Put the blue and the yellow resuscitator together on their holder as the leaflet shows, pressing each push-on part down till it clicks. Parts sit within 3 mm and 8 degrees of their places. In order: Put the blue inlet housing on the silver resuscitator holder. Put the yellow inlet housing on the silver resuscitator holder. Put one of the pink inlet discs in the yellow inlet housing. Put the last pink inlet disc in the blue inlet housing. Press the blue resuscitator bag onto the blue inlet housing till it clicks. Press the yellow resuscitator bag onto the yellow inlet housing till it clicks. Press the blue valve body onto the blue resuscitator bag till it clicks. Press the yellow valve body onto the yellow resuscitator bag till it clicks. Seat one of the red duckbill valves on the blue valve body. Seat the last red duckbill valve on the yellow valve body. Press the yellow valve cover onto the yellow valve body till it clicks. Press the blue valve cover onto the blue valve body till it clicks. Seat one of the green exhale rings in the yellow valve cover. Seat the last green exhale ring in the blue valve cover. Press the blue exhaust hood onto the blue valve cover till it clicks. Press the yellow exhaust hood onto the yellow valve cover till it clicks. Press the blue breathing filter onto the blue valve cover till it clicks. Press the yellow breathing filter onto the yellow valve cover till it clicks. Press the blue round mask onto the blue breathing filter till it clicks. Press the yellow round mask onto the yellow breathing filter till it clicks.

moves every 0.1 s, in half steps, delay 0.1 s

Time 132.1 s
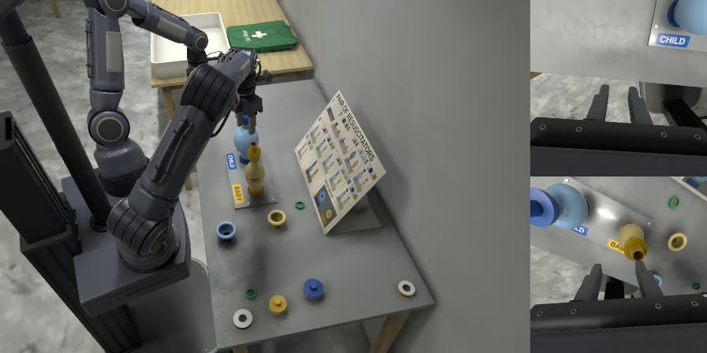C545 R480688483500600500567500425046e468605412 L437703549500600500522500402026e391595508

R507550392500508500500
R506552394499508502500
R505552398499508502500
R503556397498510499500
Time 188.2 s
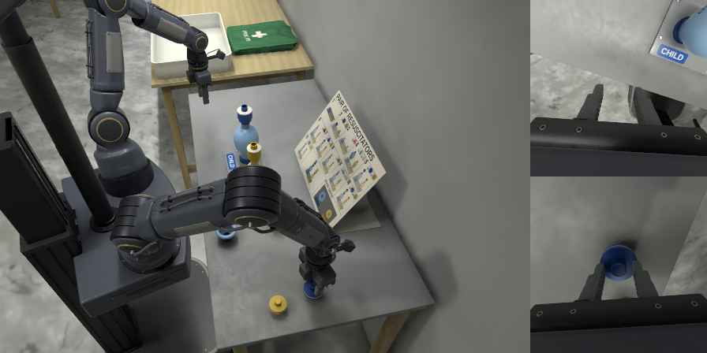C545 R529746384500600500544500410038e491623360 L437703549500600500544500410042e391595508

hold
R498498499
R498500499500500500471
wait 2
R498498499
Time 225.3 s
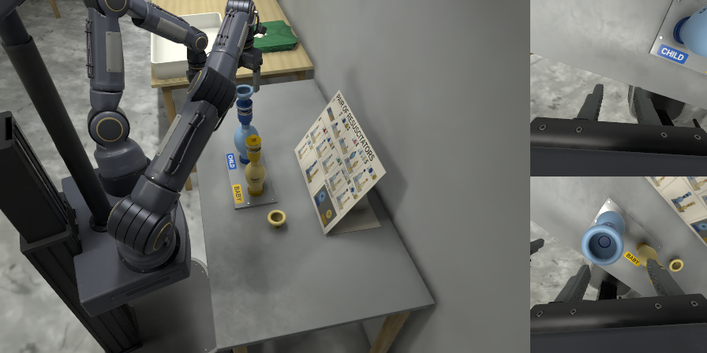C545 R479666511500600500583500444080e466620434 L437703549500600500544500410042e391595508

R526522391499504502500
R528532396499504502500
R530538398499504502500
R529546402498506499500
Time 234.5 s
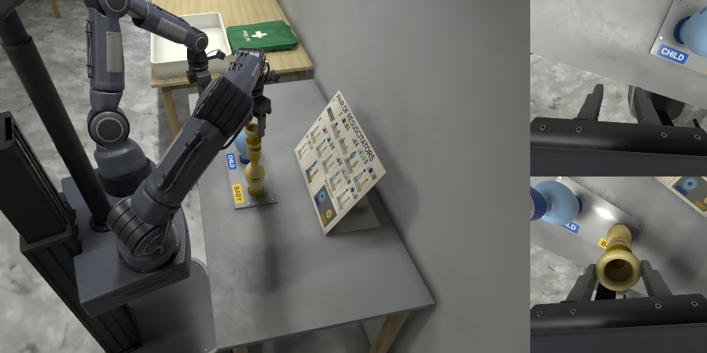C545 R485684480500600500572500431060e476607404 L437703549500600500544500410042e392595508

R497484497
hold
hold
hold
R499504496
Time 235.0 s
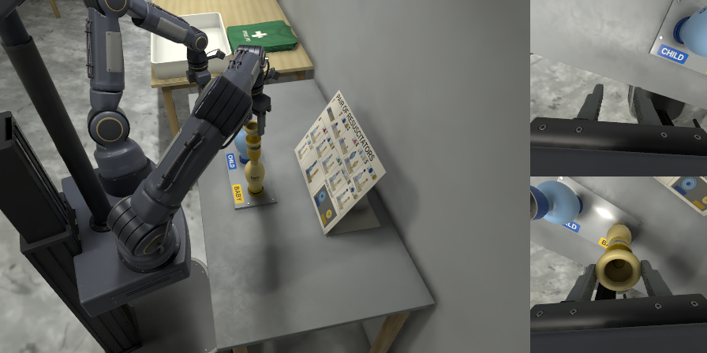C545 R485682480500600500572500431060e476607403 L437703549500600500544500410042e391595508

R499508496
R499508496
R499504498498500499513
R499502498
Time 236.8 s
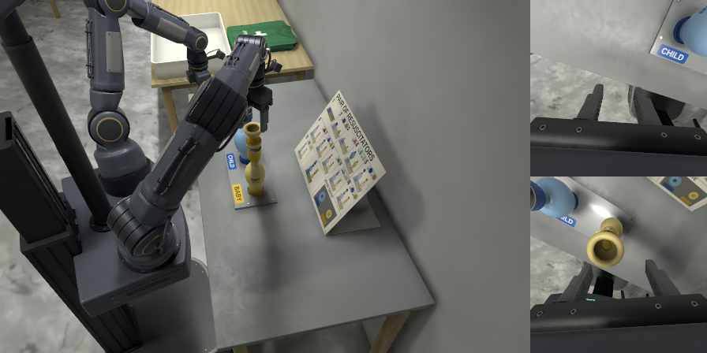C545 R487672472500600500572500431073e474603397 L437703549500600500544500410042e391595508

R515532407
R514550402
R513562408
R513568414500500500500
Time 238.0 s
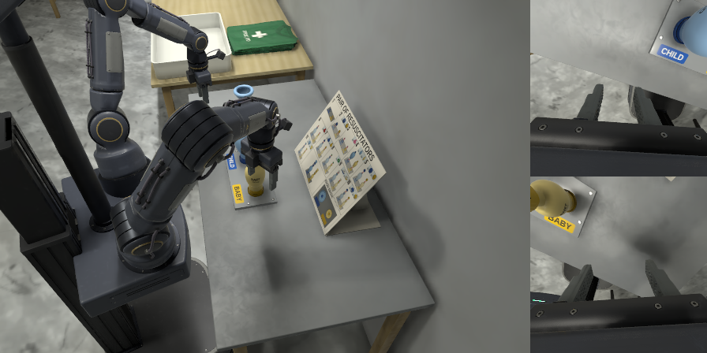C545 R493694437500600500572500431073e468599372 L437703549500600500544500410042e391595508

hold
hold
hold
hold
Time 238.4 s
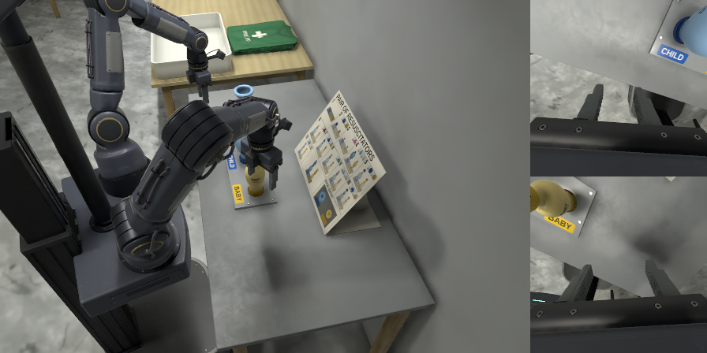C545 R493694437500600500572500431073e468599372 L437703549500600500544500410042e391595508

hold
hold
hold
hold
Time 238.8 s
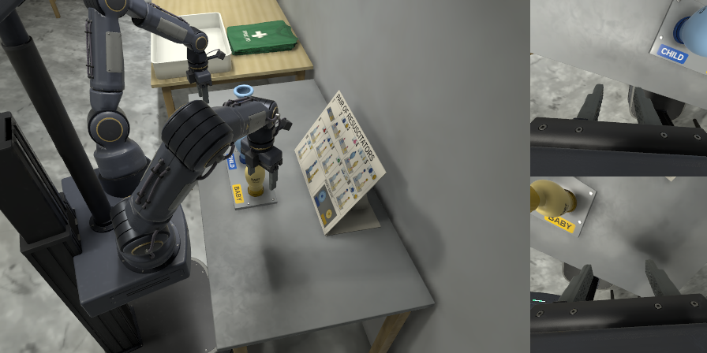C545 R493694437500600500572500431073e468599372 L437703549500600500544500410042e391595508

done
